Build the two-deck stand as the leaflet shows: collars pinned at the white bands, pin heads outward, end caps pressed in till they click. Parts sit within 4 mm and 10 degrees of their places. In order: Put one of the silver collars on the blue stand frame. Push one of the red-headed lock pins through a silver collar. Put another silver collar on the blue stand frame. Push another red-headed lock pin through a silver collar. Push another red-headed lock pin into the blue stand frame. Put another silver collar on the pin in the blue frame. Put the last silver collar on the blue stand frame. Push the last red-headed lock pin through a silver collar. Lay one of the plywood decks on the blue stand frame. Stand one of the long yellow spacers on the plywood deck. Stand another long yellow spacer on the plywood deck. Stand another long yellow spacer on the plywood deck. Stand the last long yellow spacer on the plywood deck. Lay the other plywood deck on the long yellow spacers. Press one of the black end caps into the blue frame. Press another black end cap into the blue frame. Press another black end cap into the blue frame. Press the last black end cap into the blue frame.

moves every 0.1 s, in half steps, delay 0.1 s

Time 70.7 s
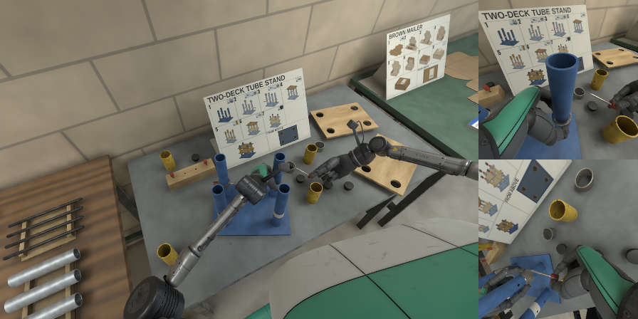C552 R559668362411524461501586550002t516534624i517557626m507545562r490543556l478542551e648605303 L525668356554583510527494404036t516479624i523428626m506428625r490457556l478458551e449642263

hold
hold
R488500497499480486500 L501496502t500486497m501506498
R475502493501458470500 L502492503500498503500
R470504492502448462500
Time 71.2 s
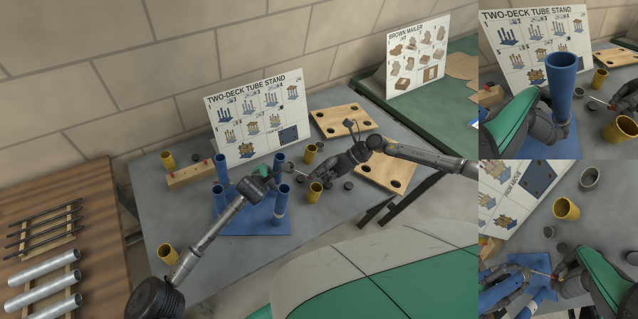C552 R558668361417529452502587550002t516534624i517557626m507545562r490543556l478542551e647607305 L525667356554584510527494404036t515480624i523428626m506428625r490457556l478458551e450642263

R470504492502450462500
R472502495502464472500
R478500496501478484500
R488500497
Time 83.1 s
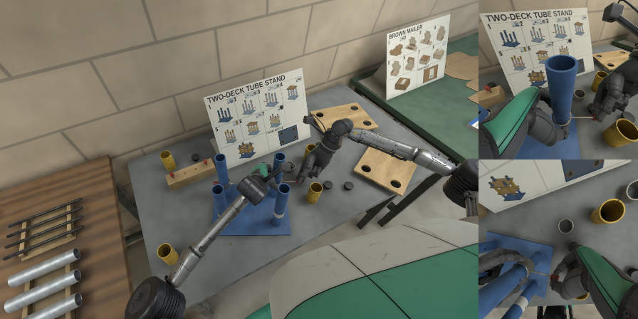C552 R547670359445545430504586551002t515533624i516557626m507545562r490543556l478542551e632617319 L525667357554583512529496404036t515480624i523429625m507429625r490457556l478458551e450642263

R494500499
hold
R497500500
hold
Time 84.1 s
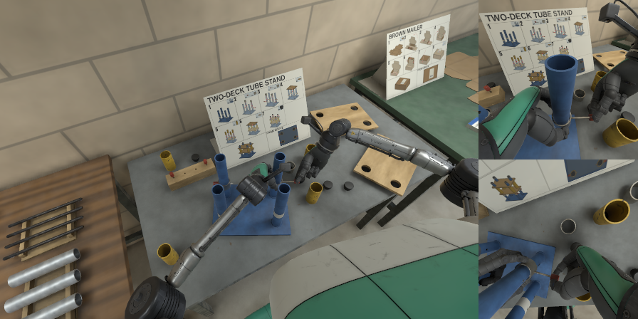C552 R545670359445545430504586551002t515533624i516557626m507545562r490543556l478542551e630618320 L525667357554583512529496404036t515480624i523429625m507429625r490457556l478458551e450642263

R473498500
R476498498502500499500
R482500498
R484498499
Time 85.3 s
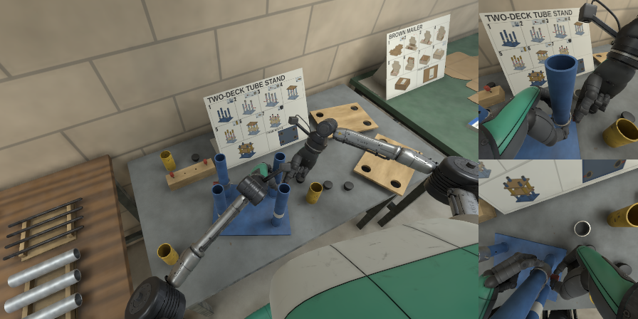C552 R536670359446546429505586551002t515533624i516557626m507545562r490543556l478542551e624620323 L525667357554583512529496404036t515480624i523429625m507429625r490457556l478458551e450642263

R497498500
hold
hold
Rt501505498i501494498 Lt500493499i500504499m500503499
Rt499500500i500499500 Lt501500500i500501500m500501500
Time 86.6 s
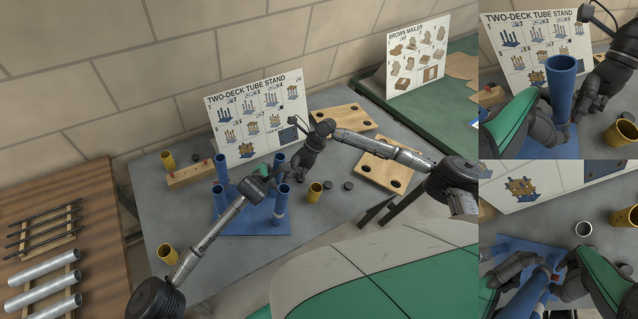C552 R535670359446546430505586551014t515526624i515567625m507544566r490542559l478541553e624620324 L525667357554583512529496404052t515487624i524420625m507420625r490458559l478459553e450642263

Rm500500503r500499505 Lr500500504
Rm500500502r500500504l500500502 Lr500500502l500500502
Lr500500502
Rm500500502r500500501
Rm500500502r500500501l501500502 Lr500500502l501500501
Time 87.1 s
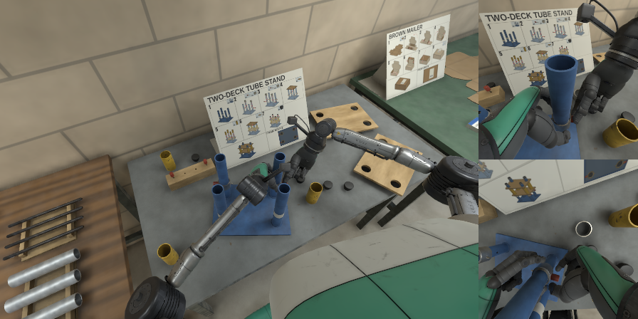C552 R535670359446546430505586551014t515526624i515568626m507543571r490540565l478540558e624620324 L525667357554583512529496404054t515488624i524419625m506419625r490459565l478460558e450642263

Rm499500502
Rm499500502 Ll500500501
R507500500l500499501 L499488498
R522500499 L496468498
R534496500 L493454497
R536488499 L491448494
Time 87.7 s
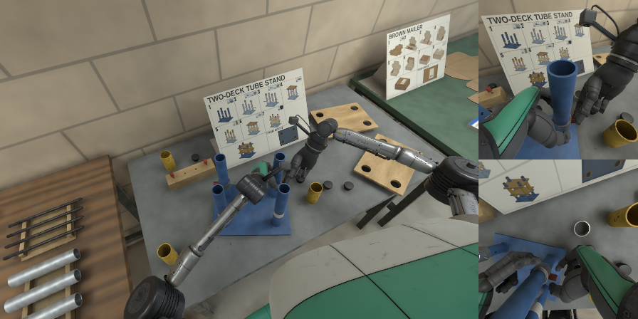C552 R537670359446546430506586551014t515526624i516568626m506543574r490540566l479539560e625620323 L525664356554583512529496404054t515488624i524419625m506419625r490459566l478460559e450642264

R529472499 L481444487e477476502
R523450501 L469436478
R519432499 L458426469
R519422499 L449416460
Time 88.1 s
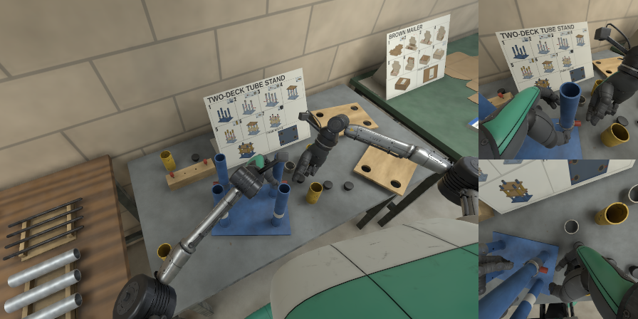C552 R543666359445546430506586551014t515526624i516568626m506543574r490540566l479539560e630617320 L522654354554583513529496404054t515488624i524419625m506419625r490459566l478460559e445637264

R517428500 L446412455
R512444499 L446410455
R507466500 L445410458e459460478
L445410458e460456479
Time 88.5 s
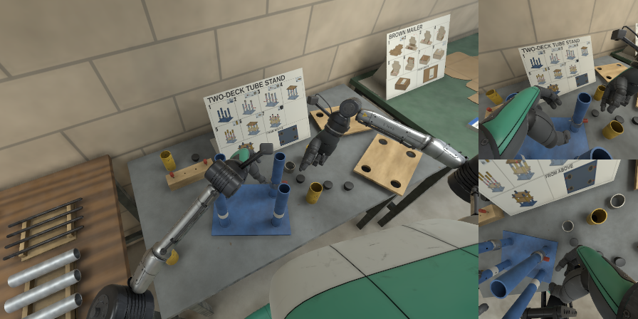C552 R547649359445546430506586552014t515526624i516568626m506543574r490540566l479539560e632612319 L509633344554583513529496404054t515488624i524419625m506419625r490459566l478460559e436631259

L474430481
R500500500 L529466526
L570490560
L585500570
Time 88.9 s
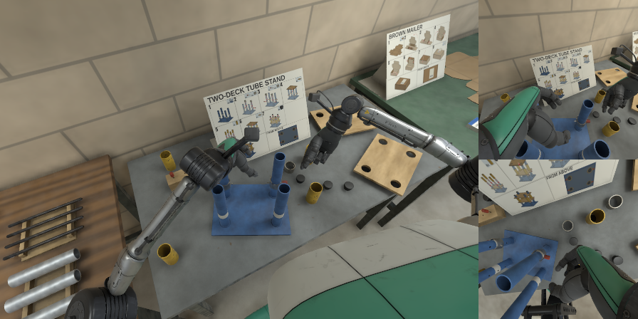C552 R548648358446546430506586551014t515526624i516568626m506543574r490540566l479539560e633612319 L503620340554583513529496404054t515488624i524419625m506419625r490459566l478460559e434624261

L573500561
R499498498 L554500545
L533500525
L514500509
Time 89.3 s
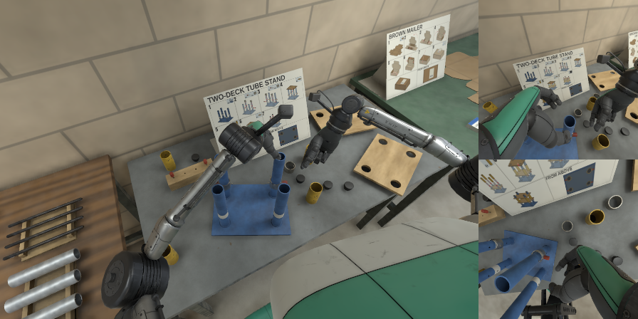C552 R548648359446545430505586551014t515526624i516568626m506543574r490540566l479539560e632612320 L521619354554584512528495404054t515488624i524419625m506419625r490459566l478460559e446621274

hold
hold
L500500500
Rt500496501i500505501m500500505
Rt499484502i501518502m499506523
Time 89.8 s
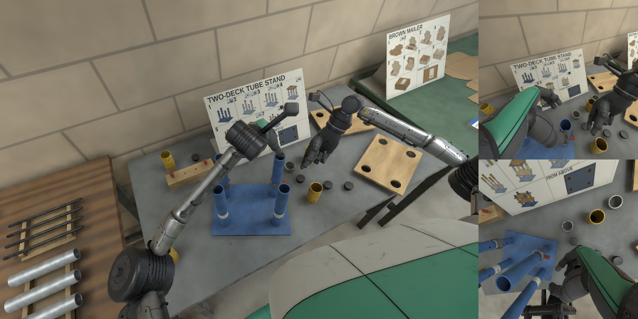C552 R548648359446545430505586551014t515526624i516568626m506543574r490540566l479539560e632612320 L522619356554583512528496404054t515488624i524419625m506419625r490459566l478460559e448620275

Rt500471501i504528501m499529544
Rt500468498i507529497m500552543
Rt501477496i506519496m501551525
Rt500488497m501536506
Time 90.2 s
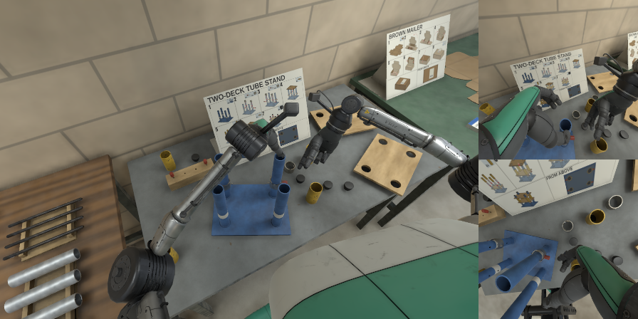C552 R548648359446545430505586551079t515495625i521598626m505581623r490540566l479539560e632612320 L523619356554583512528496404054t515488624i524419625m506419625r490459566l478460559e448620275

Rm501517500
hold
hold
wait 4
R498494521508502494500t500509502i501499500m500496500 L500478500
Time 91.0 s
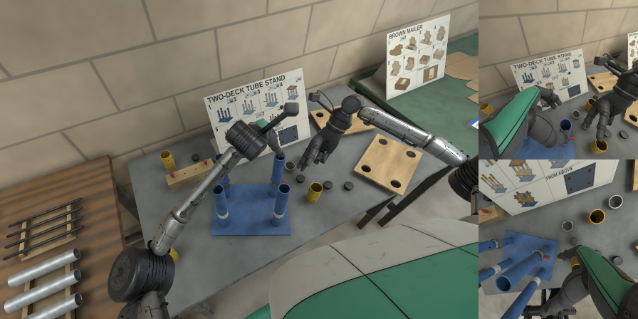C552 R548648359446545430505586551096t515488623i523601626m506606625r490540566l479539560e632612320 L523619356554583512528496404054t515488624i524419625m506419625r490459566l478460559e448620275

R496486545518502487500t500515502i501494500m500490500 L500458500
R493480569526504479500t500516501i501492499m500488500e459486532 L500452500e503468510
R490476586533506471500t500511500m500488500 L500458500
R488470600538506468500t500510500i500493499m500488500 L500474500
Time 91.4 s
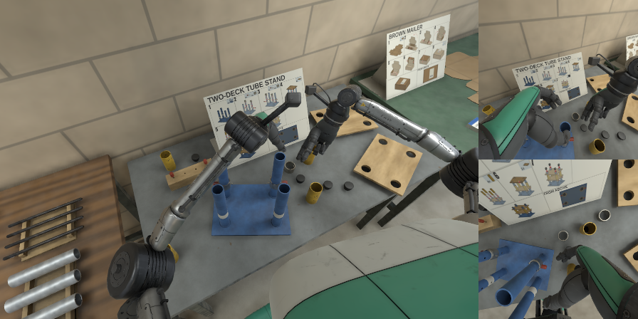C552 R547646368449558436514579560079t515501625i524594626m506597625r490540566l479539560e627611324 L523613356554583512528496404054t515488624i524419625m506419625r490459566l478460559e449616276

R487470605540506466500t500512500i500489500m500488500
R487470608543506467500t500513500i500488500m500488500
R485472609544506466500t500510500i500488500m500488500
R485472607544506466500t500509500i500488500m500488500
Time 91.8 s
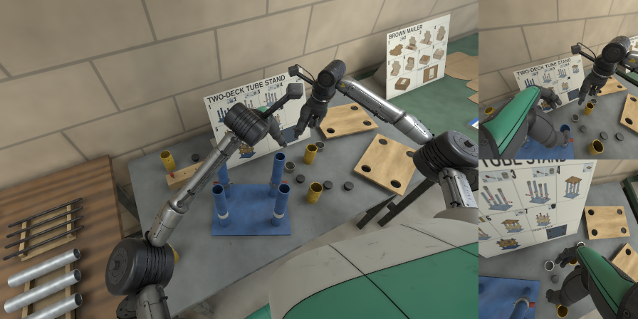C552 R547642388463581454531557576056t515513625i524584625m506584625r490540566l479539560e612606332 L523609356554583512528496404054t515488624i524419625m506419625r490459566l478460559e449614277

R484472605544506466500t500500499i500498500m500499500l500500499
R486476601543506467500t501506498i500497499m500497499r500500498l500501498
R488480590538506470500t500502500i500496500m500497500r499500500l500501500
R490484569529504479500t500501500i500498500m500498500r499500500
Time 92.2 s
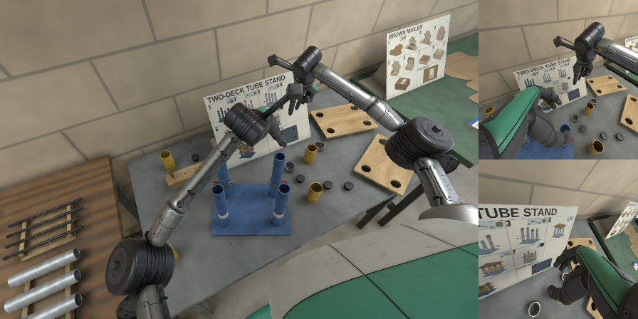C552 R545636416488598486546518587037t515522624i524574625m506574625r490540566l478539559e594600337 L523609356554583512528496404054t515488624i524419625m506419625r490459566l478460559e449614277

R494488546521504485500t500504500i499497500m500497500r500500499l501500499
R498494524513502491500t500499500i499500500m500500501r501500500l501499500
R499498508t500503500i500498500m500498500
Rt500499500r500500501l500500501
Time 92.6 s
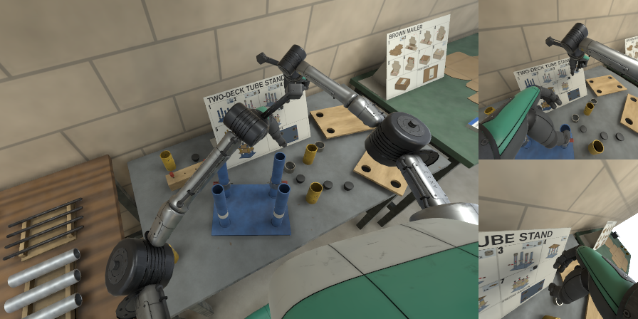C552 R544634427500600500549500587030t515525624i523570625m506570625r490540565l479539559e583597337 L522609356554583512528496404054t515488624i524419625m506419625r490459566l478460559e449614277

Rt500502500m500498499
Rt500499500m500499500
B498506505
Rm500501500 B496517513
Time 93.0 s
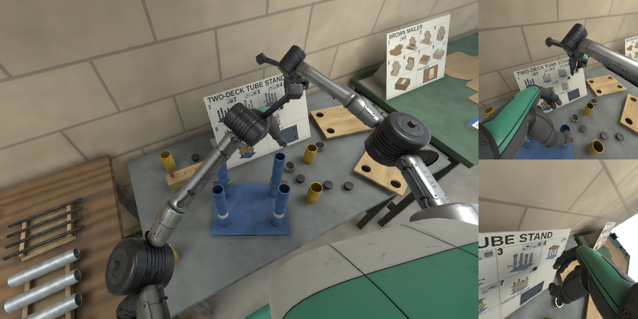C552 R544634427501600501549498587028t515525624i524569625m506569625r490540566l479539560e583597337 L522610356554583512529496404054t515488624i524419625m506419625r490459566l478460559e449614277

B493528521
B490538529
B487545535
B486549539
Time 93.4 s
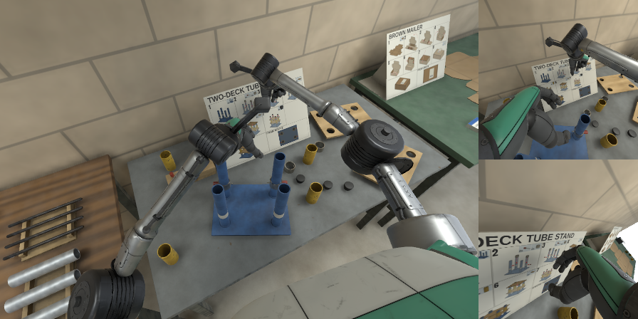C552 R524634420500600501544499590030t515525624i524569625m506570625r490540566l479539560e568597332 L506610347553584515534496406054t515488624i524419625m506419625r490459566l478460559e437614264

B486551540
B486549538
B488544535
B490538530
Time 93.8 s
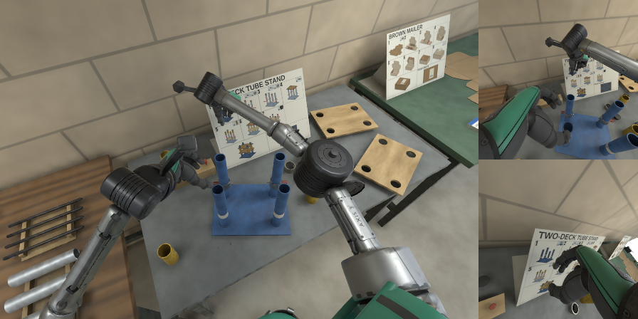C552 R480634398501600502532498595030t515525624i524569625m506570625r490540566l479539560e539597319 L472609323551583522546496411054t515488624i524419625m506419625r490459566l478460559e417614236

L505500504500500500500 B493529522
B496517513
hold
hold
